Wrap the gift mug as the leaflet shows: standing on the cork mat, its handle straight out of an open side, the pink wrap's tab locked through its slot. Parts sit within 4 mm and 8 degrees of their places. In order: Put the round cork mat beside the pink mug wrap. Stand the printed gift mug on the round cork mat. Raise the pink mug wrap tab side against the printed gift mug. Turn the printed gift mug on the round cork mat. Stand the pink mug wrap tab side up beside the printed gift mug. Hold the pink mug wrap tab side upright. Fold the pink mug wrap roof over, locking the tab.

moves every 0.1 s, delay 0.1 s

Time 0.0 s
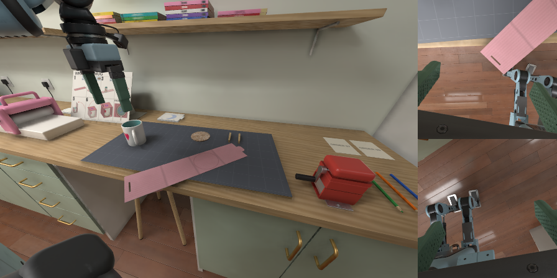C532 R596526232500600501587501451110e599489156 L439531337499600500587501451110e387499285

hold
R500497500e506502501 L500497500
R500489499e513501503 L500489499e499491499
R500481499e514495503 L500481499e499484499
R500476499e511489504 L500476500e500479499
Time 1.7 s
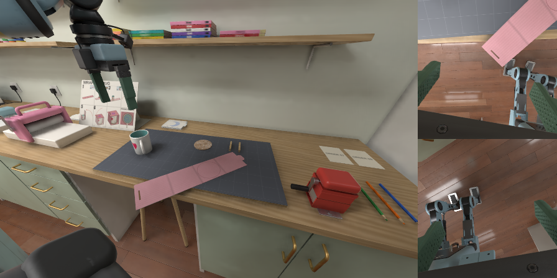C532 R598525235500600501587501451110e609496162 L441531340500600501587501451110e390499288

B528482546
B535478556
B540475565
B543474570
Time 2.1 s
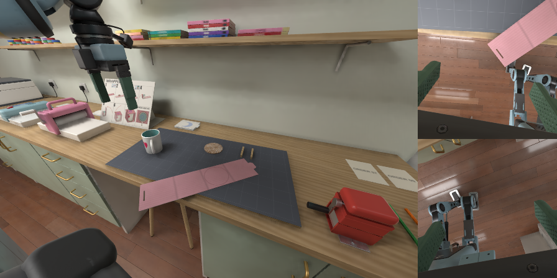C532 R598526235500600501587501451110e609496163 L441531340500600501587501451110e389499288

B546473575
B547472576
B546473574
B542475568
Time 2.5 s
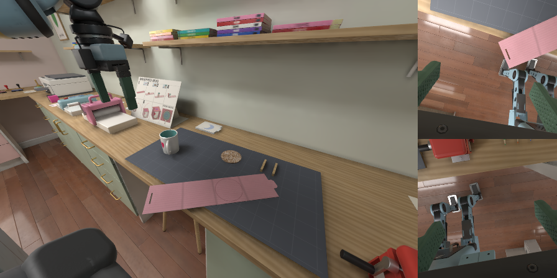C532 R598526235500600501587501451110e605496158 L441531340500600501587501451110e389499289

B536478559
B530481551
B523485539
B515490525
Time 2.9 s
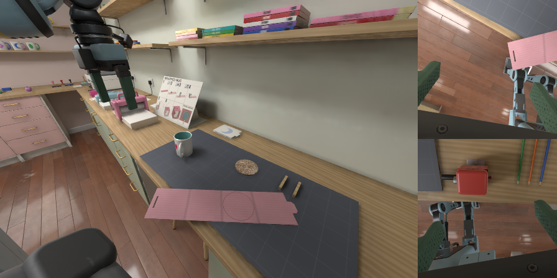C532 R598526235499600501587501451110e607496160 L441531340499600500587501451110e389499288

B506496511
hold
hold
hold
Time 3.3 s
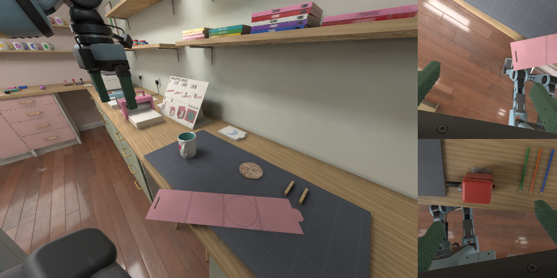C532 R598526235500600501587501451110e609496163 L441531340499600501587501451110e389499288

hold
hold
hold
hold
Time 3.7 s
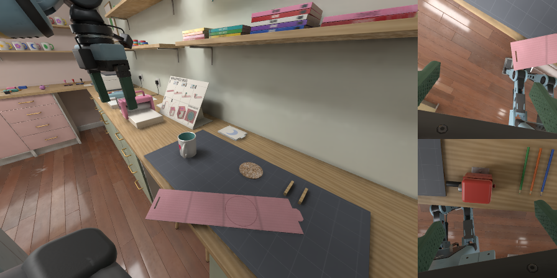C532 R598526235499600501587501451110e609496162 L441531340499600500587501451110e389499288

hold
L499500500
L497501500500499500500
L493502499500499499500
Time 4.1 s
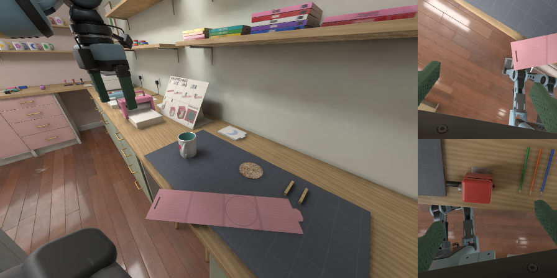C532 R598526235500600501587501451110e609496163 L441531340499600501587501451110e389499288

L491502498500498499500
L489503498500498498500e491505494
L487504498500498498500e489506493
L485505497500497498500e487509493
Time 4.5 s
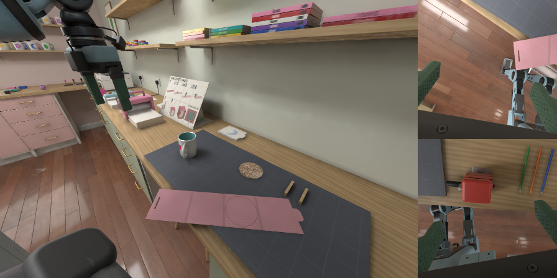C532 R598526235500600501587501451110e609496163 L437532340501600501588499453110e386501286

L484507496499497498500e486511493
L483509496499497497500e485513493
L484510496499497496500e484516493
L485512495499498496500e484518493
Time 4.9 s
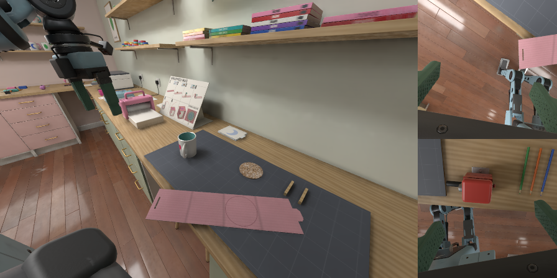C532 R598526235499600501587501451110e609496163 L429535338506600500590495457110e380506283

L486515494499498496500e484520494
L488516494498498496500e484522495
L490518495498499495500e485525497
L493519495498500495500e487526499
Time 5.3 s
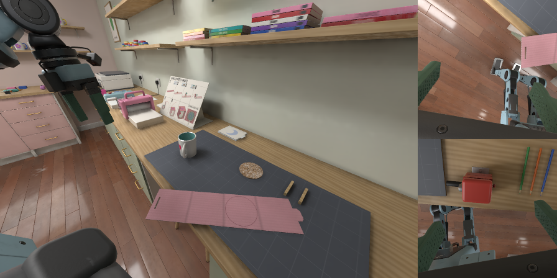C532 R598526235500600501587501451110e609496163 L423542335512599498591488461110e373515281

L497521496498500494500e489528501
L501521497497500494500e491529503
L504522498497501494500e494530507
L508521499496501494500e497532511
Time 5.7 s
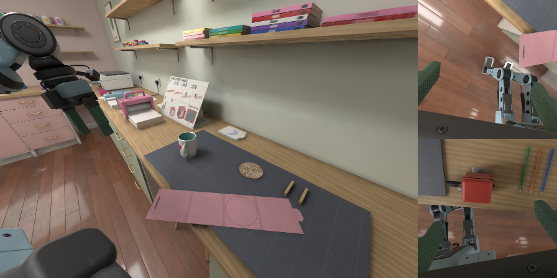C532 R598526235499600501587501451110e609496163 L422551334521598495590478461110e368527281

L513521501496500494500e500531513
L517520502496500495500e504530517
L521518503496501495500e507529521
L525516505495501496500
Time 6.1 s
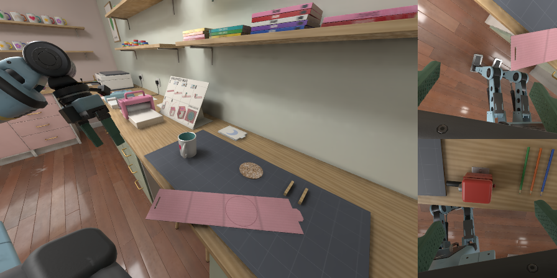C532 R598526235499600501587501451110e609496163 L427559334529595490587469462110e367540286

L528514505495501497500
Re500500499 L532512505496502498500e518518525
L534509504497503499500e519511525
L535505503498503500500e523507526
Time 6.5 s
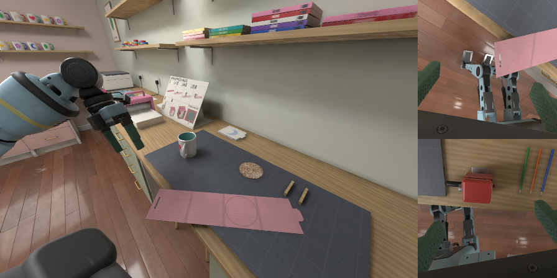C532 R598526235500600501587501451110e609496162 L441566337533593482585462463110e374551297

L535503502499503502500e525504526
L535500501500503503500e525499524
L534498499501503504500e525495522
L533496499502503505500e526492521
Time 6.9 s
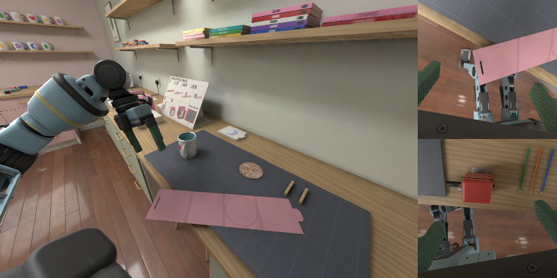C532 R598526235500600501587501451110e609496162 L456567338530593479584464459110e384552308

L531495498503503506500e526489519
L528493498504503506500e526487517
L526493497504503506500e524483514
L524493497505502506500e522482512
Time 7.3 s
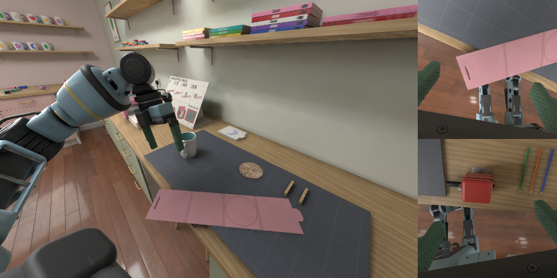C532 R598526235500600501587501451110e609496163 L469565337520596482585474454110e395548316

Re499499500 L521492498506501506500e522481509
L518492498506501506500e519483507
L515492498505500506500e517482505
L513492498505500506500e516483504
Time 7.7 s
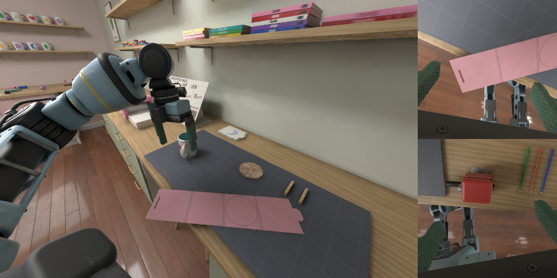C532 R598526235499600501587501451110e609495162 L477561336511599490586486451110e405540321

L511493498505500505500e515484503
L509494499505500504500e511485501
L507495499504500504500e508487500
L505495499504500503500e507490500
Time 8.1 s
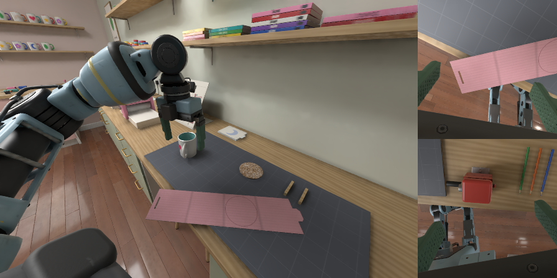C532 R598526235500600501587501451110e609496162 L481559336504600496587495451110e411533322

L504496500503500502500e506492500
L503498500
hold
hold
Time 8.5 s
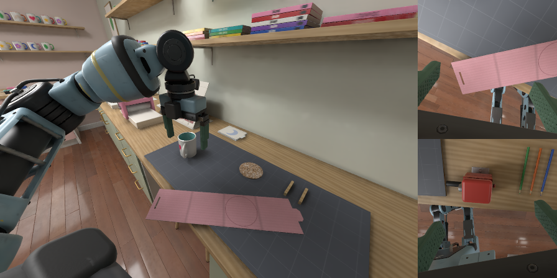C532 R598526235500600501587501451110e609496162 L484557336500600500587500450110e413529322

R490507508502501505460 L514506503500499500500e510493501
R479515517504502510460 L529513507500498501500e523491504
R472522524505504514460 L540518510500498501500e533495507
R466526529506505517460 L546521512500498500500
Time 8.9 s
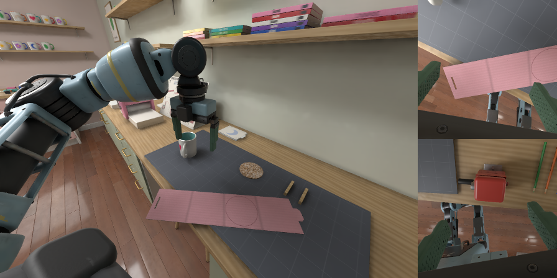C532 R592530240490599505585511449087e609496164 L491560338499600500588500452110e418527323

R463527531507505519460 L548523512501498499500
R463526531507504519460 L547523512501498499500
R463526531508504519460 L547525511
R463527531508505519463 L547527511500498500500
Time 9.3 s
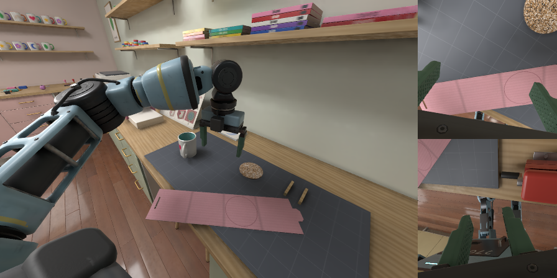C532 R576541253465593515576537446030e613499169 L511570343500600500589500455110e436529326

R464528531508505520500 L546529511500497500500
R465529529507505520500 L543530511
R466531528507505520500 L542534511501498499500e542515494
R468532527507504520500e510510512 L539535510501498499500e540518492
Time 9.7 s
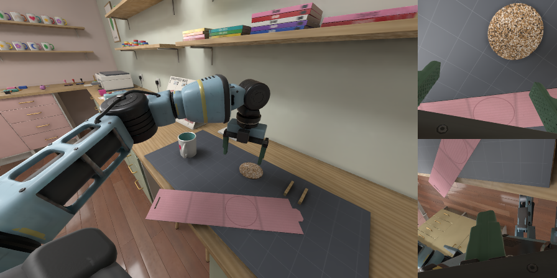C532 R563552264445580525560559446000e618504177 L528581348499600499591501457110e456535326

R470534525506503520500e517531528 L533530508501498499500e535519492
R472536524505503520500e523544531 L523524506
R474536523506503521500 L513511504
R476537520505503520500 L504507501
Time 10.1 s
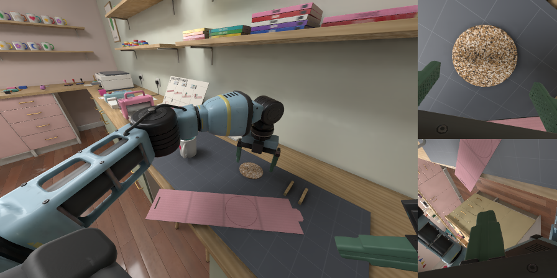C532 R549568276425556535535579449000e624515189 L542594352499600500592501460110e471542322

R481529516504503516500
R486523512504502512500 L500499500
R492513507503501507500
hold
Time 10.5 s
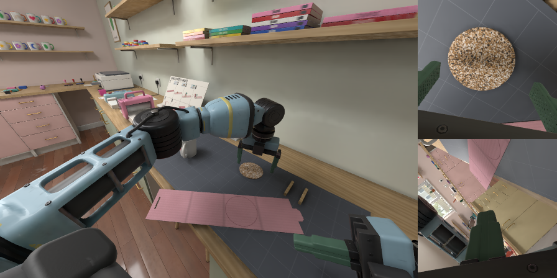C532 R541580282416537540516587453000e630535199 L543595352500600501592501460110e472542322

hold
hold
L497504505
L494509510
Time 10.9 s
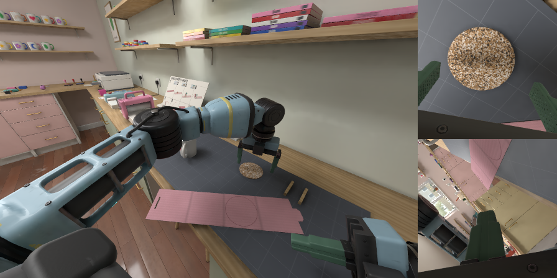C532 R541580282416536540515587453000e630537200 L543595352500600501592501460110e472542322

L495513509
L498514504
L500515501
L500514500
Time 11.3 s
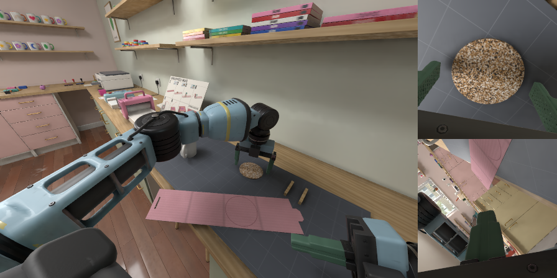C532 R541580282416536540515587453000e630537199 L541600355499600500592501460110e472545322

hold
L500503500
hold
L500500500500500500470
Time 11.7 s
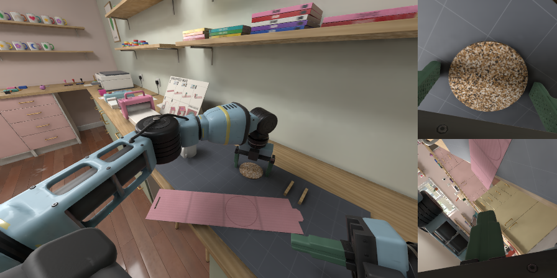C532 R541580282416536540515587453000e630537199 L541603355499600501592501460110e471547322

hold
hold
hold
hold
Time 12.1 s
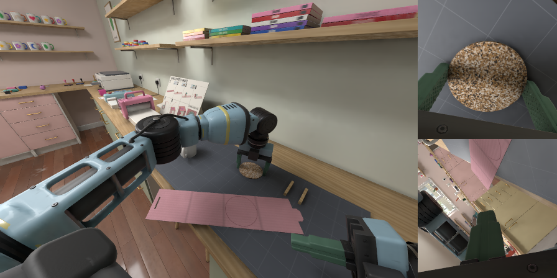C532 R541580282416536540515587453000e630537199 L541603355500600501592501460090e471547322

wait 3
L500488500500499500500
L499477498500498500500
L495472487500496500500
L490477474500495500500e478483506
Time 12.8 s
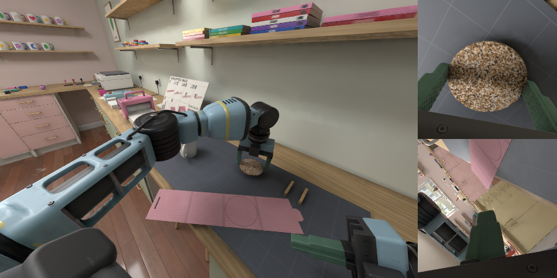C532 R541580282416536540515587453000e630537199 L540597354500600501592501462090e471545322

L485488463499494500500
L482498456499494500500
L481504453499495501500
L481505453499495501500
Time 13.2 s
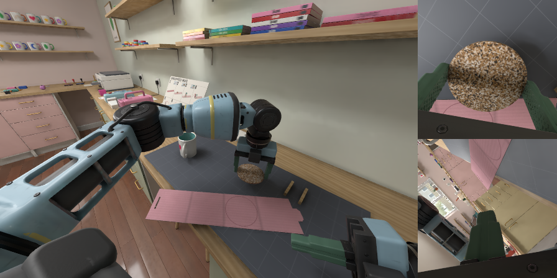C532 R541580282416536540515587453000e630537199 L536593340500600501595500469090e461540326

L481505454499495500500e481499504
Re499496501 L482505455499495500500e485496502
L484504462499496501500
L488503471499497500500
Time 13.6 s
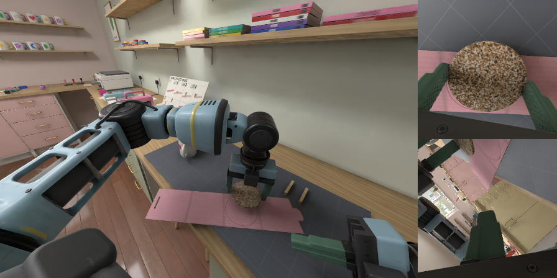C532 R541580282416536540515587453000e630537200 L528594318500600501597500477090e452540327

L493503483499498500500
hold
R500500500
hold
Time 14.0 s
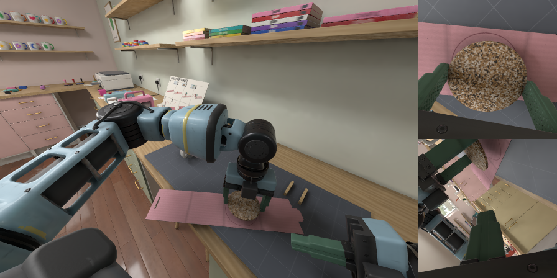C532 R541580282416536540515587453000e630536200 L525595312500600501598500479090e451540327

L500502500
L499508501
L498514501
L498516501
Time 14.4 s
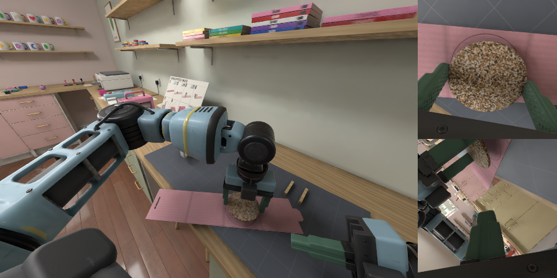C532 R541580282416536540515587453000e630536200 L525598313499600500598501479090e451541328

L499514500500500500515
L500509500
hold
hold
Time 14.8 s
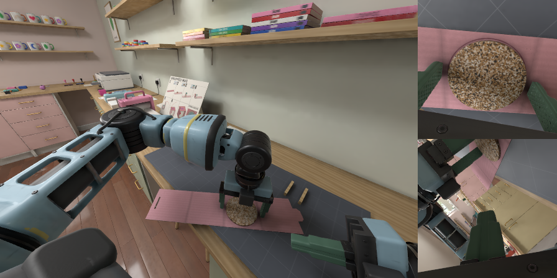C532 R541580282416536540515587453000e630536200 L525602313499600501598501479105e450544328

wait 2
L499486502500499500505
L497472505500498500500
Re500501500 L491463514500496500500e488480499
L484462523500494500500e482481499
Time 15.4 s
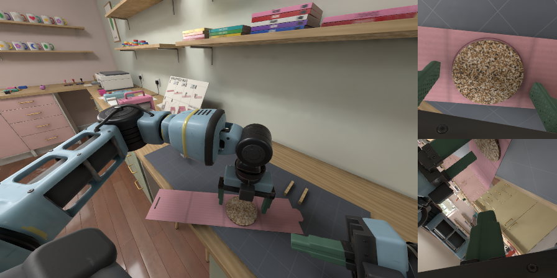C532 R541580282416536540515587453000e630536200 L524597314500600501598501480110e449541328

L478467532500493500500e476484499
L474474537500493500500
L472479541500493500500
L472481541500493500500
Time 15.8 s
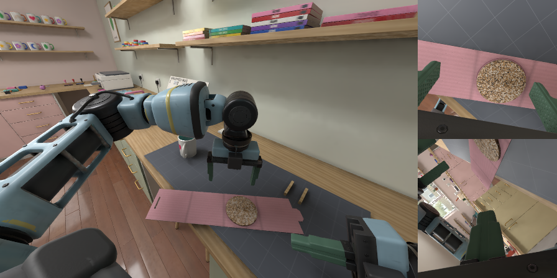C532 R541580282416536540515587453000e630536200 L517584324500600500599500488110e439534327

L472484542500493501500
L471488543500493501500
L470492544501493500500e480497497
L470495544501494500500
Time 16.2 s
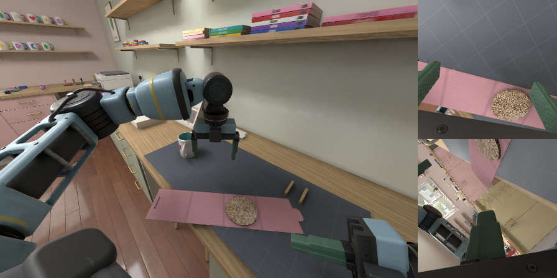C532 R541580282416536540515587453000e630536200 L504576341499600500600501499110e430534327

L470498544501494500500
L470502545500493500500
L470503545500493500500
L471504543501493501500
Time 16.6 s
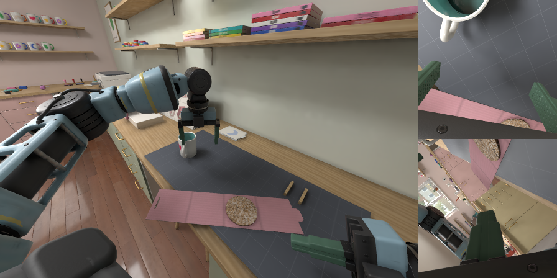C532 R541580282416536540515587453000e630537200 L490575360500600500600500508110e423535326

L475503537501494501500
L481502528501496500500e503498501
L490501516501498500500
hold
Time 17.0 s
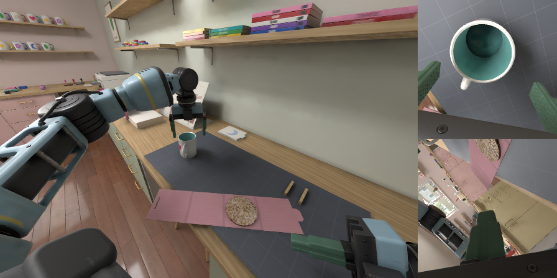C532 R541580282416536540515587453000e630536200 L477576378500600499598501518110e423536326

hold
hold
L495507505
L491515510
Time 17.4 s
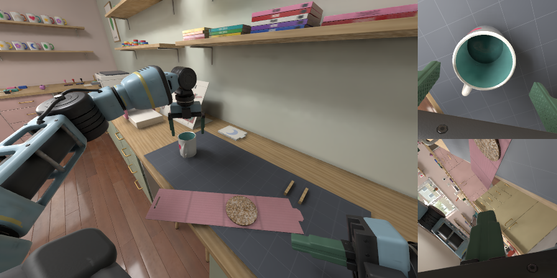C532 R541579282416536540515587453000e630536199 L476576379499600500598501519110e424535326

L493523508
L498527503
L500526500
L501522500
